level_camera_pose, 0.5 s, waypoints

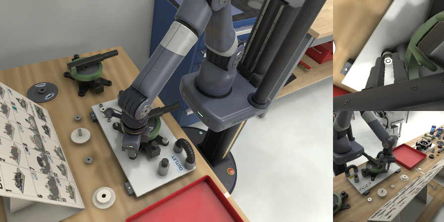R -17 706 457, 0 100 0, 12 0 99, 17. Base. Camera 740, 10 74 67, 99 -13 0
R496676364500600500512500599017 B500500500

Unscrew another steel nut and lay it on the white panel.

R496676364500600500596500529017
